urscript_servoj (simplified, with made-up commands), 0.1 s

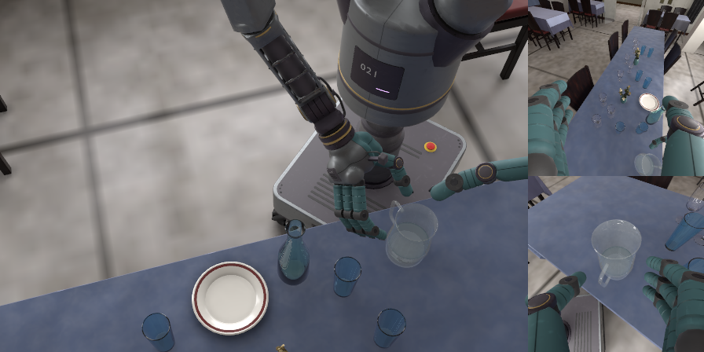R joints -3 66 7 126 134 26 -125, 462 213 134, 8 71 -70, 99 -11 -1, 130, tips 0 -82 232, 37 76 235, 0 76 235, -37 76 235. L joints 22 3 -18 119 70 42 -29, 670 449 599, 79 -35 -51, -37 -93 6, 202, tips 0 120 232, 37 -117 234, 0 -117 234, -37 -117 234. Torso joints 228. Camera 1251 396 1591, -41 -30 -86, -56 83 -2
right: servoj([-0.0569, 1.1464, 0.1148, 2.2001, 2.3451, 0.4576, -2.1821])
right: rq_move(91)
right: set_thumb([0.000, -0.082, 0.232])
right: set_index([0.037, 0.076, 0.235])
right: set_middle([0.000, 0.076, 0.235])
right: set_ring([-0.037, 0.076, 0.235])
left: servoj([0.3783, 0.0554, -0.3123, 2.0793, 1.2287, 0.7289, -0.5005])
left: rq_move(0)
left: set_thumb([0.000, 0.120, 0.232])
left: set_index([0.037, -0.117, 0.234])
left: set_middle([0.000, -0.117, 0.234])
left: set_ring([-0.037, -0.117, 0.234])
set_torso([0.228])

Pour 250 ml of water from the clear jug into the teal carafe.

right: servoj([-0.1296, 1.2069, 0.1133, 2.1392, 2.4187, 0.4730, -2.1901])
right: rq_move(90)
right: set_index([0.037, 0.073, 0.235])
right: set_middle([0.000, 0.073, 0.235])
right: set_ring([-0.037, 0.073, 0.235])
left: servoj([0.3782, 0.0549, -0.3124, 2.0788, 1.2270, 0.7309, -0.4990])
